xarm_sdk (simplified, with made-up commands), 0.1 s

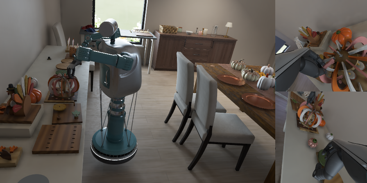R 198 -481 172, 0 0 -100, 93 37 0, 20, tips 17 22 106, 17 71 108, 6 44 74. L 402 -53 187, 4 5 -100, -82 -57 -6, 1, tips 15 -39 125, 23 -56 126, 6 -54 125. Base. Camera 829 1598 907, -49 -76 -43, -86 50 11
right.set_servo_cartesian([198.3, -480.8, 172.4, 179.8, 0.2, 111.6])
right.set_gripper_position(177)
right.move_thumb(16.5, 22.4, 106.4)
right.move_index(16.7, 71.1, 107.5)
right.move_middle(6.2, 43.6, 74.1)
left.set_servo_cartesian([402.0, -53.1, 186.9, -176.8, 1.0, -54.8])
left.set_gripper_position(10)
left.move_thumb(14.6, -38.8, 124.6)
left.move_index(23.3, -55.8, 125.6)
left.move_middle(5.8, -54.3, 125.5)
base.move(0.0, 0.0, 0.0)

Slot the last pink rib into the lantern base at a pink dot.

right.set_servo_cartesian([198.4, -480.8, 172.3, 179.8, 0.2, 111.6])
right.set_gripper_position(180)
right.move_thumb(16.6, 21.9, 106.9)
right.move_index(16.5, 71.2, 107.4)
right.move_middle(6.2, 43.7, 74.2)
left.set_servo_cartesian([403.9, -53.6, 184.9, -176.8, 1.0, -54.3])
left.set_gripper_position(3)
left.move_thumb(14.0, -45.9, 122.6)
left.move_index(22.8, -52.7, 124.6)
left.move_middle(5.6, -49.9, 123.5)
base.move(0.1, 0.1, 0.0)
